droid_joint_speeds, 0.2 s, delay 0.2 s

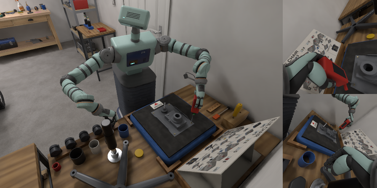R joints 48 76 -23 92 134 -88 -26, 536 -335 190, 0 0 -100, 34 94 0, 0, tips 10 36 103, 18 41 105, 3 42 105. L joints 85 55 -53 88 90 -76 49, 659 133 246, 1 -6 -100, -91 42 -3, 34, tips 1 -16 103, 21 -59 105, 4 -65 106. Torso joints 140. Base. Camera 1110 -380 839, -72 29 -64, 40 92 -3

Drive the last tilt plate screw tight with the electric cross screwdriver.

[0.00, 0.00, 0.00, 0.00, 0.00, 0.00, 0.00, 1.00, 0.000, 0.000, 0.000, 0.000, 0.000, 0.000, 0.000, 0.000, 0.000, 0.00, -0.01, 0.00, -0.01, -0.01, 0.00, 0.00, 0.77, 0.000, 0.000, 0.000, 0.000, 0.000, 0.000, 0.000, 0.000, 0.000, 0.000, 0.000, 0.000, 0.00]
